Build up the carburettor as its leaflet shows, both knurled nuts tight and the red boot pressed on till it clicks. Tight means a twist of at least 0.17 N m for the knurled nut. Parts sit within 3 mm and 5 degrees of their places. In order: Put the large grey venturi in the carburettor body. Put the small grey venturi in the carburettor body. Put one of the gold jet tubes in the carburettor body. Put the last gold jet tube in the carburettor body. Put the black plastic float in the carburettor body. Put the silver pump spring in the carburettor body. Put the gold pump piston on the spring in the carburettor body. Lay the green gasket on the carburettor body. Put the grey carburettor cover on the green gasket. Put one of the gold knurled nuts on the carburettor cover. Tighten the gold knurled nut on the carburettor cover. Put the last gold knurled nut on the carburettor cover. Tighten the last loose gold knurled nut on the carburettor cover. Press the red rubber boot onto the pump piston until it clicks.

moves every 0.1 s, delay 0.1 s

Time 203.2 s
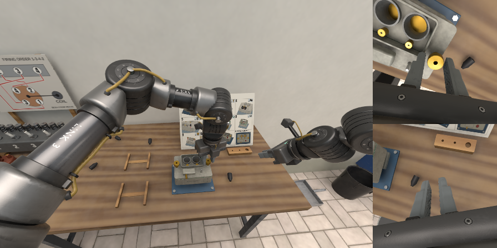C539 R576610342472582550587500549014e646536276 L524625344500600500591500541030e467535332

L499500500500441500500e501497499
L500500499500441500500e499500500
L500499500500441500500e500499500
L500500500500441500500e501501500
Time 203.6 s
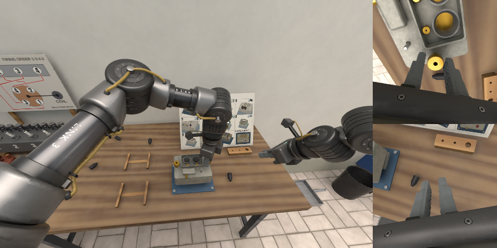C539 R576610342472582550587500549014e646536276 L524625344500600500532500595030e467535332

L500500500500442500500e500501500
L500500499500454500500
L500500500500475500500
L499500500500492500500
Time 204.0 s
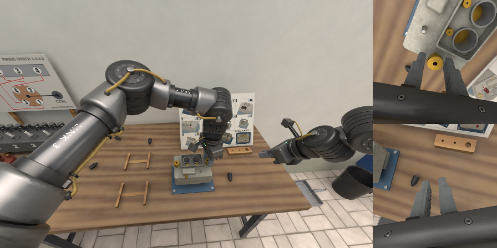C539 R576610342472582550587500549014e646536276 L524625344500600500463500593030e467535332

hold
L500499500500500500470
hold
L500500500
